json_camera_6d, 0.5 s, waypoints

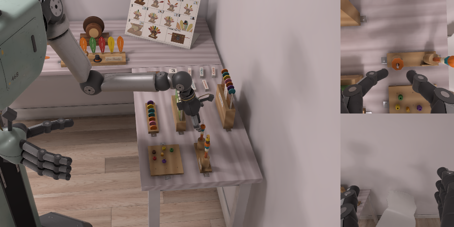R -235 70 966, 97 7 23, 14 63 -77, 126, tips 0 -75 145, 23 74 147, 0 74 147, -23 74 147. L 117 43 1786, 31 71 63, 0 66 -75, 30, tips 0 25 145, 23 -102 129, 0 -23 147, -23 -100 131. Base. Camera 1334, 3 -76 -64
{"right": {"position": [-0.235, 0.070, 0.966], "rotation": [0.200, -0.776, -0.598, 0.137, 0.627, -0.767], "gripper": 0.126, "thumb": [0.000, -0.075, 0.145], "index": [0.023, 0.074, 0.147], "middle": [0.000, 0.074, 0.147], "ring": [-0.023, 0.074, 0.147]}, "left": {"position": [0.117, 0.043, 1.786], "rotation": [0.952, -0.227, -0.207, -0.004, 0.665, -0.747], "gripper": 0.030, "thumb": [0.000, 0.025, 0.145], "index": [0.023, -0.102, 0.129], "middle": [0.000, -0.023, 0.147], "ring": [-0.023, -0.100, 0.131]}, "base": [0.000, 0.000, 0.000]}

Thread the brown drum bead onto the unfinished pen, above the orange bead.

{"right": {"position": [-0.235, 0.070, 0.966], "rotation": [0.201, -0.776, -0.598, 0.137, 0.627, -0.767], "gripper": 0.126, "thumb": [0.000, -0.075, 0.145], "index": [0.023, 0.074, 0.147], "middle": [0.000, 0.074, 0.147], "ring": [-0.023, 0.074, 0.147]}, "left": {"position": [0.092, 0.043, 1.786], "rotation": [0.952, -0.226, -0.206, -0.004, 0.664, -0.748], "gripper": 0.021, "thumb": [0.000, 0.022, 0.145], "index": [0.023, -0.102, 0.130], "middle": [0.000, -0.019, 0.146], "ring": [-0.023, -0.102, 0.130]}, "base": [0.000, 0.000, 0.000]}
